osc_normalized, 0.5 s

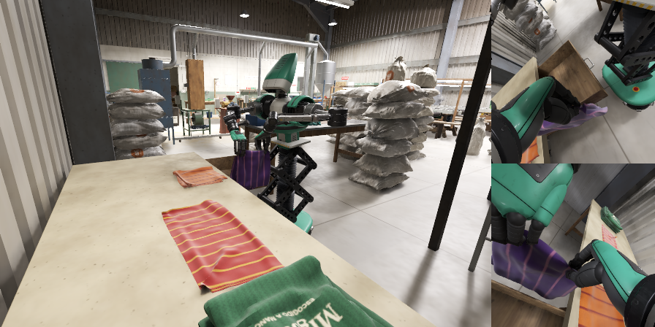R 495 239 929, 1 12 -99, 1 99 12, 0, tips 15 37 125, 22 50 126, 5 51 127, -13 47 121, -27 49 109. L 347 243 927, 0 8 -100, 1 100 8, 0, tips 12 -38 124, 22 -49 125, 1 -50 126, -12 -48 122, -27 -49 109. Base. Camera 1116 1373 1268, -47 -83 -29, -87 49 1

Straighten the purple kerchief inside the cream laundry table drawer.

[0.000, -0.003, -0.040, 0.006, 0.000, 0.001, 1.00, 0.000, 0.000, 0.000, 0.000, 0.000, 0.000, 0.000, 0.000, 0.000, 0.000, 0.000, 0.000, 0.000, 0.000, 0.000, 0.002, 0.003, -0.043, 0.000, 0.000, 0.000, 1.00, 0.000, 0.000, 0.000, 0.000, 0.000, 0.000, 0.000, 0.000, 0.000, 0.000, 0.000, 0.000, 0.000, 0.000, 0.000, 0.000, 0.000, 0.000]
